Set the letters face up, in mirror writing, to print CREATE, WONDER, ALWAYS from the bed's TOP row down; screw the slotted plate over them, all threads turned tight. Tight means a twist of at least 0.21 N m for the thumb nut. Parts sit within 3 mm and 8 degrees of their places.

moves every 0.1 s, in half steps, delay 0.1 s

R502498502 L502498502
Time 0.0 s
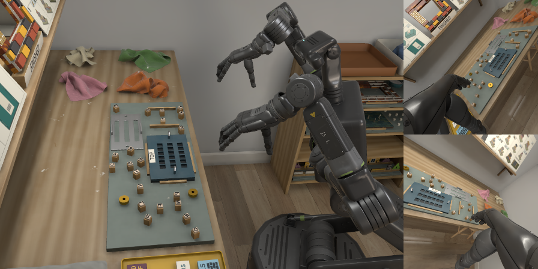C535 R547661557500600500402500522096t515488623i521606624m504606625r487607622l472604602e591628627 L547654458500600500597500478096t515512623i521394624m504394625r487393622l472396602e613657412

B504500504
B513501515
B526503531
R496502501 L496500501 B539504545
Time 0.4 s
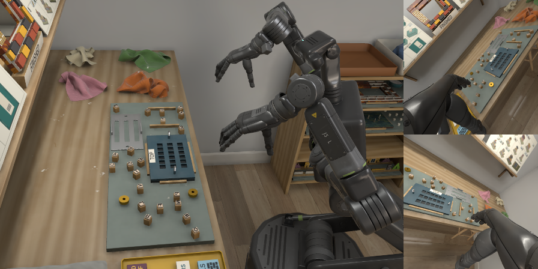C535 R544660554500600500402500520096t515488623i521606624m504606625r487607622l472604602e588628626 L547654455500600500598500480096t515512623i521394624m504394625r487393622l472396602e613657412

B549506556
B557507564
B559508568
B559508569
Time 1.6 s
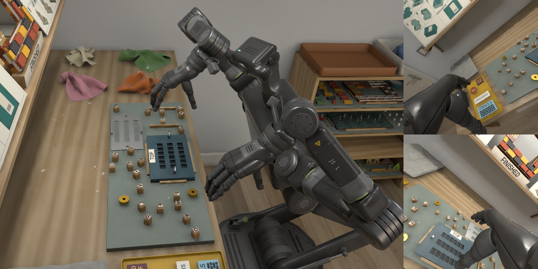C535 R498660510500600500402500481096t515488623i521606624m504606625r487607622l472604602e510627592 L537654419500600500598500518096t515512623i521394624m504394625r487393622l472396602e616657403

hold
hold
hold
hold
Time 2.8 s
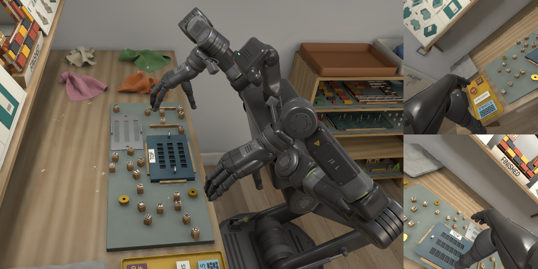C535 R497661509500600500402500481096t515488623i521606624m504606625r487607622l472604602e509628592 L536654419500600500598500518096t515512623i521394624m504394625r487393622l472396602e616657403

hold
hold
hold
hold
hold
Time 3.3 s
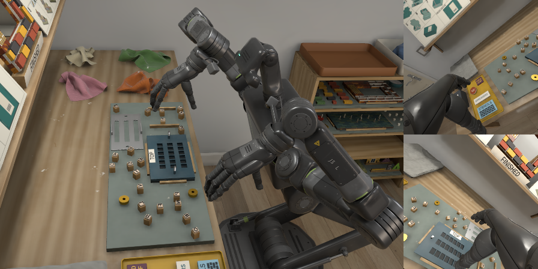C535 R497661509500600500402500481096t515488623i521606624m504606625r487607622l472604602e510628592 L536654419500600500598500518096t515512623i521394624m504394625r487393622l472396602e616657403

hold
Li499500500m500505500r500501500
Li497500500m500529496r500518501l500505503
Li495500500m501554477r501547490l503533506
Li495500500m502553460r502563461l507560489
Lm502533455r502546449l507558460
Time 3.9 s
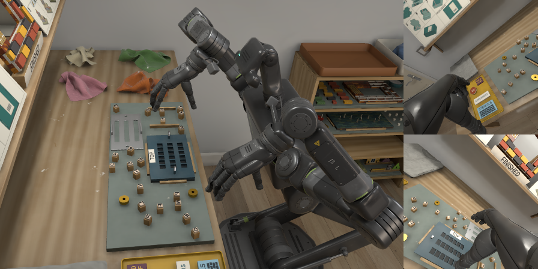C535 R497661509500600500402500481096t515488623i521606624m504606625r487607622l472604602e510628592 L536654419500600500598500518081t515512623i517395624m505436613r488427618l474416609e616657403

Lm501511470r501519456l502531454
Lr501503479l501507471
Ll500499488
Lr500500498
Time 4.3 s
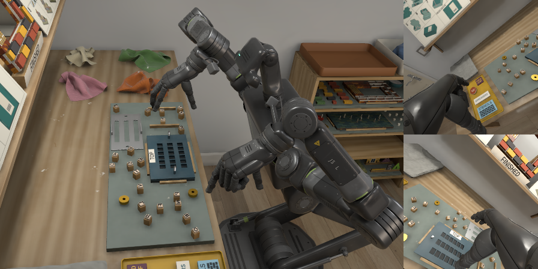C535 R497661509500600500402500481096t515488623i521606624m504606625r487607622l472604602e510628592 L536654419500600500598500518072t515512623i515395624m506456575r490460568l478461564e616657403

Lr500500499l500499497
Ll501500499
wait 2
Ri498500500m500487500r500495501
Ri496500500m500461491r500472499l501485506
Ri495500500m501443468r501440477l505454502
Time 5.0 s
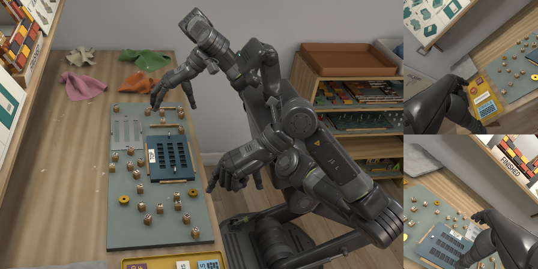C535 R497661509500600500402500481096t515488623i521606624m504604625r487606622l472604602e510628592 L536654419500600500598500518072t515512623i515395624m506456575r490460566l479461560e616657403

Rm502453453r502441452l507436478
Ri498500500m502476459r504465447l506452454
Rr502491466l504479458
Rl501499476
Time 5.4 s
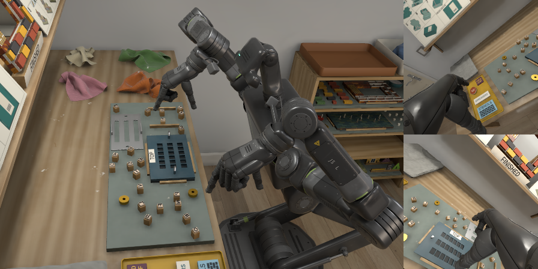C535 R497661509500600500402500481072t515488623i516604624m506545582r490540579l478540584e510628592 L536654419500600500598500518072t515512623i515395624m506456575r490460566l479461560e616657403

Rr500500497
hold
hold
Rl500500499
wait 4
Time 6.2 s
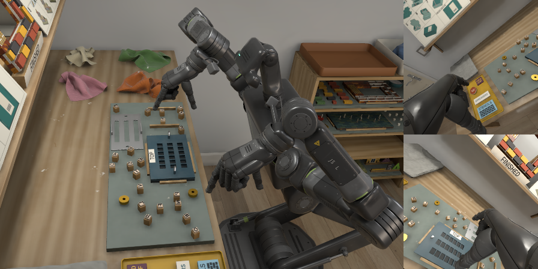C535 R497661509500600500402500481072t515488623i516605624m506544575r490540567l478539560e510628592 L536654419500600500598500518072t515512623i515395624m506456575r490460566l479461560e616657403

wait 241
L502498500
L501504496504500501500
L495510491506502501500e495520491
L490518486510502504500e494530489
L485524483511504504500e492536486
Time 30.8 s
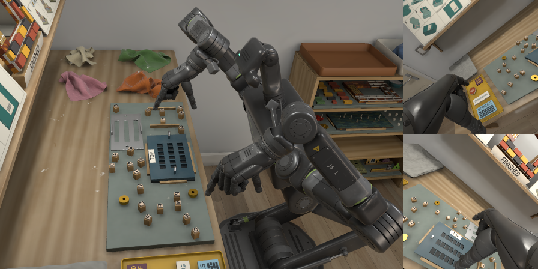C535 R497661509500600500402500481072t515488623i516605624m506544575r490540567l478539560e510628592 L536656417500600503598500518072t515512623i515395624m506456575r490460566l479461560e615659402

L479532482515504505500e485548481
L471536483517506505500e479552480
L459544489519510507500e467562478
L450548495519514507500
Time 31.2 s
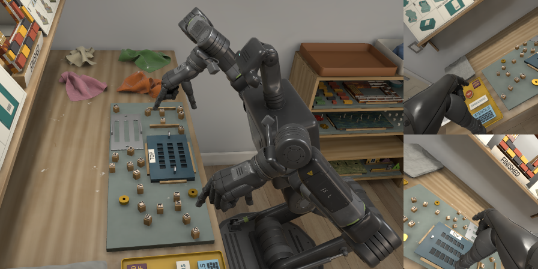C535 R497661509500600500402500481072t515488623i516605624m506544575r490540567l478539560e510628592 L530663414496599515599502514072t515512623i515395624m506456575r490460566l479461560e613667399

R502498502 L440550508517516505500
L429548520515520505500
L421548535513522504500e421552486
L414542550509526504500e412544491
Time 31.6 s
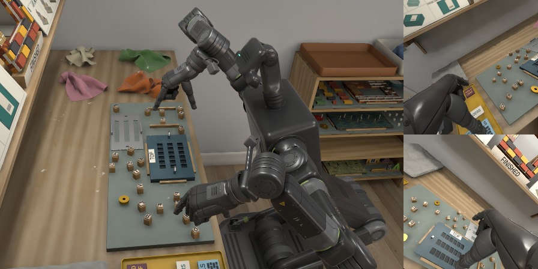C535 R497661509500600500402500481072t515488623i516605624m506544575r490540567l478539560e510628592 L517674416495596527600505502072t515512623i515395624m506456575r490460566l479461560e602680395

L411534566505528505500e409526498
L407532581501530504500e402520503
L409524592497532504500e401506509
L420518596491530505500e404492516
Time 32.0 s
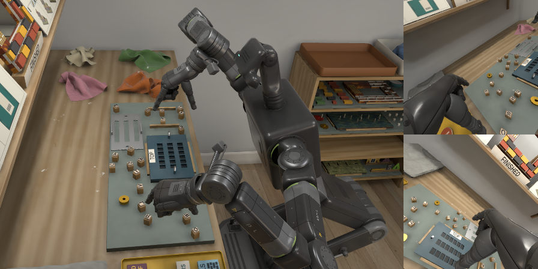C535 R497661509500600500402500481072t515488623i516605624m506544575r490540567l478539560e510628592 L499681429499595531598507482072t515512623i515395624m506456575r490460566l479461560e583687394

L429514601487530506500e407484520
L438508601485528505500e417472524
L446506596483526505500e424462527
L456504590481522505500e432462529
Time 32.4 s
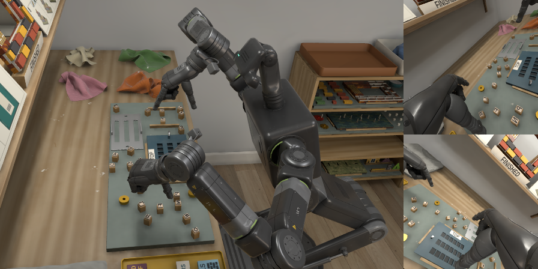C535 R497661509500600500402500481072t515488623i516605624m506544575r490540567l478539560e510628591 L484684448502597522592507461072t515512623i515395624m506456575r490460566l479461560e564684398

L463504581479520504500e440460530
L470504568481518505500e448462529
L478500555483514505500e461466526
L484502544485512505500e470474521
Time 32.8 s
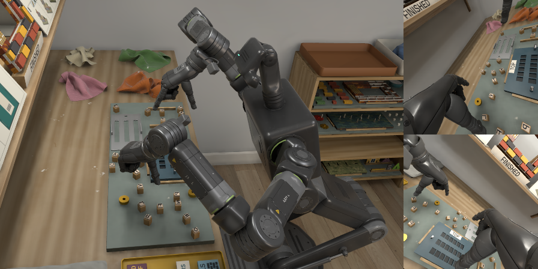C535 R497661510500600500402500481072t515488623i516605624m506544575r490540567l478539560e510628591 L476686462502600508586502448072t515512623i515395624m506456575r490460566l479461560e552675403

L490498533487508504500e479478517
L494500521491506503500e486484512
L498496512
hold
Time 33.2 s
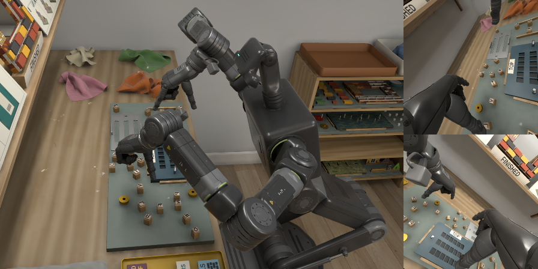C535 R497661509500600500402500481072t515488623i516605624m506544575r490540567l478539560e510628591 L474686468500600500582500443072t515512623i515395624m506456575r490460566l479461560e547670407

L502498502
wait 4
L504496503
L503494505
hold
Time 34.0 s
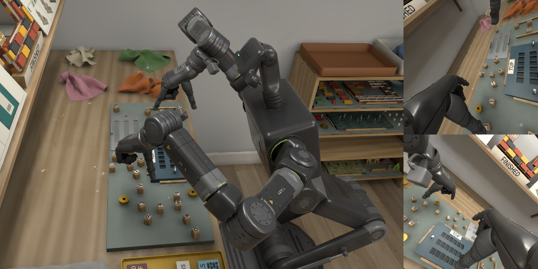C535 R497661509500600500402500481072t515488623i516605624m506544575r490540567l478539560e510628591 L474686468500600500582500443072t515512623i515395624m506456575r490460566l479461560e547670407

hold
hold
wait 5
R504500501496500497500
R509502497493502493500
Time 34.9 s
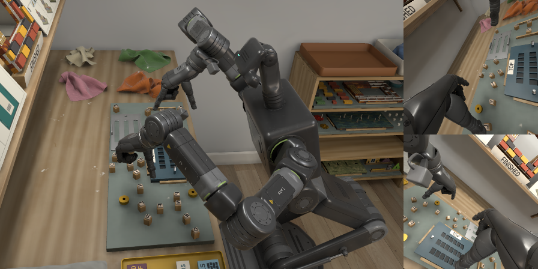C535 R497661509500600500402500481072t515488623i516605624m506544575r490540567l478539560e510628591 L474686468500600500582500443072t515512623i515395624m506456575r490460566l479461560e546670407

R516506493488504488500e499502508
R522508490482504485500e502500513
R529510487478506478500e499502516
R536510482473508471500e497508520
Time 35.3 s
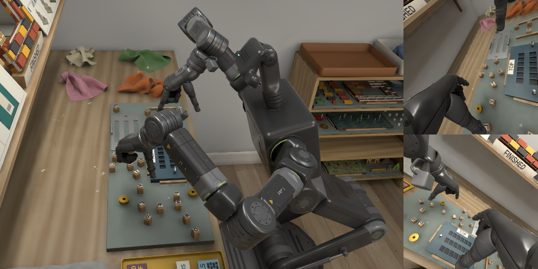C535 R501662507509599491402508483072t515488623i516605624m506544575r490540567l478539560e510628593 L474686468500600500582500443072t515512623i515395624m506456575r490460566l479461560e546670407

R542508479468512464500e496508522
R549506476463516457500e495510526
R553498475460520450500e497510530
R559490474457526442500e496512532
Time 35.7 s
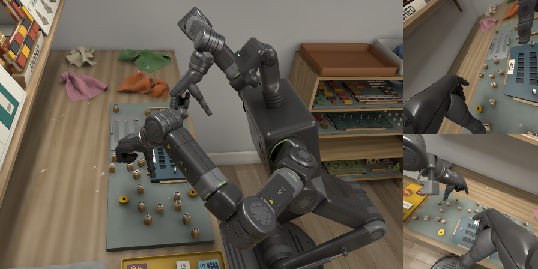C535 R510664501533588467406531488072t515488623i516605624m506544575r490540567l478539560e509629597 L474686468500600500582500443072t515512623i515395624m506456575r490460566l479461560e546670407

R559480474457530434500e498514534
R559466474456534425500e498514536
R555454475458538417500e498516534
R547440476457544409500e499516538
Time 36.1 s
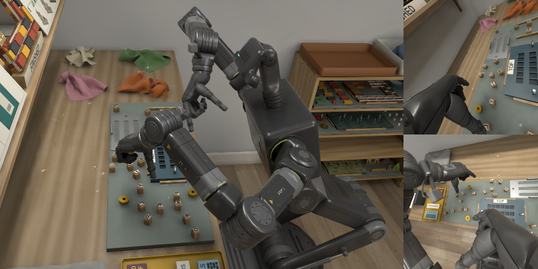C535 R523658494556552435428569492072t515488623i516605624m506544575r490540567l478539560e509631604 L474686468500600500582500443072t515512623i515395624m506456575r490460566l479461560e546670407

R532430479460546402500e499518538
R515416482460548393500e501518539
R494410489463548390500e502518537
R470406495464550384500e502520535
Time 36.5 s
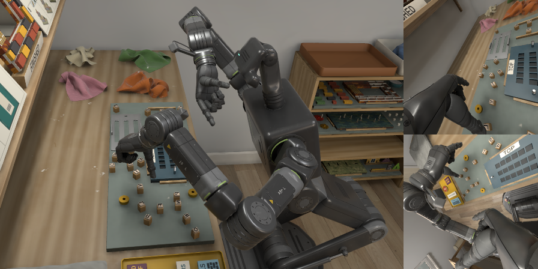C535 R528641489546492411486598484072t515488623i516605624m506544575r490540567l478539560e510634611 L474686468500600500582500443072t515512623i515395624m506456575r490460566l479461560e547670407

R447408503464550380500e502518533
R423414511463550376500
R401424521461550373500
R385440532461548373500
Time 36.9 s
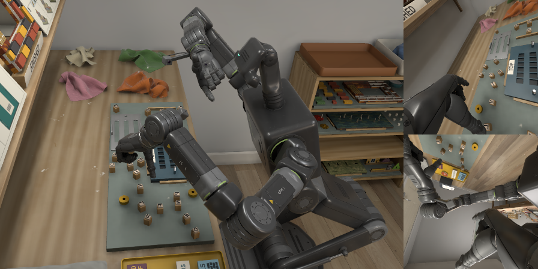C535 R513622489487454412552572455072t515488623i516605624m506544575r490540567l478539560e511636618 L474686468500600500582500443072t515512623i515395624m506456575r490460566l479461560e547670407

R372460545459548375500 L502498500
R366480558457548377500
R366504570454550380500
R370526581451552384500e502518523
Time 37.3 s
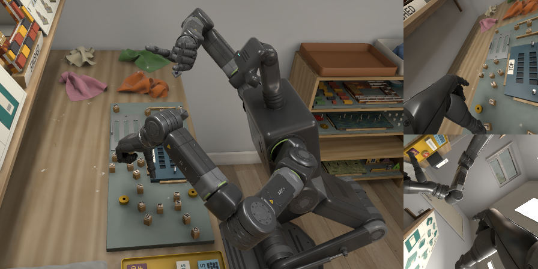C535 R484616499426474438565498424072t515488623i516605624m506544575r490540567l478539560e512639624 L474686468500600500582500443072t515512623i515395624m506456575r490460566l479461560e547670407

R377548590449554385500e504516523
R392566597448556391500e505514519
R409580604447558399500e507512519
R429590605450560406500e507510517
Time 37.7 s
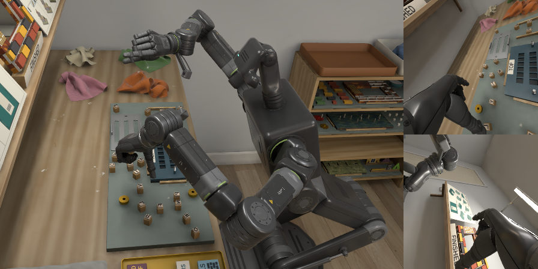C535 R459629518409528471507439421072t515488623i516605624m506544575r490540567l478539560e513642628 L474686468500600500582500443072t515512623i515395624m506456575r490460566l479461560e547670407

R444598610451564410500e507510517
R463600607455566419500e505510515
R482600604460566428500e506508513
R499596599465566433500e504508511
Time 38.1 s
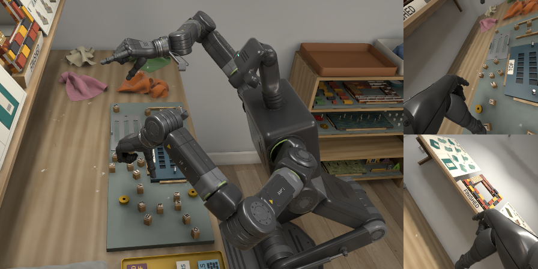C535 R449651540432572490438435457072t515488623i516605624m506544575r490540567l478539560e515644633 L474686468500600500582500443072t515512623i515395624m506456575r490460566l479461560e547670407

R514590596470566440500e505506509
R525582588477564445500e502508511
R532572581482560452500e503506509
R538562572487554459500e503506507
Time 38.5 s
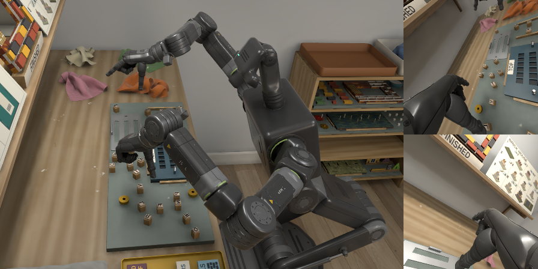C535 R453670559464593496407464503072t515488623i516606624m506544575r490540567l478539560e516646636 L474686468500600500582500443072t515512623i515395624m506456575r490460566l479461560e547670407

R541554566490552464500e503506507
R539544558493546468500e501506504
R538534549497540473500
R535526541500534478500
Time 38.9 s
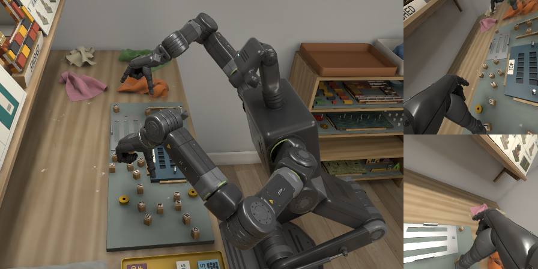C535 R461681573487599498408489538072t515488623i516606624m506544575r490540567l478539560e517648638 L474686468500600500582500443072t515512623i515395624m506456575r490460566l479461560e547670407

R533518534501528482500
R526514527500522486500
R519510518502514490500
R512504510501508494500
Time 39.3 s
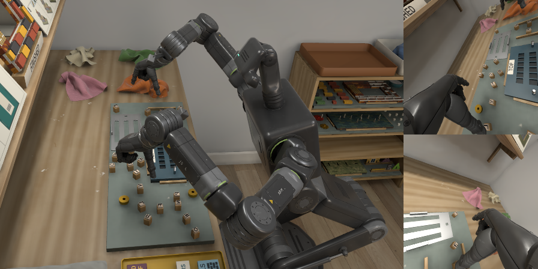C535 R467686579498600499416499554072t515488623i516606624m506544575r490540567l478539560e518649639 L474686468500600500582500443072t515512623i515395624m506456575r490460566l479461560e547670407

R507500505500504498500
hold
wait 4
R502496498
hold
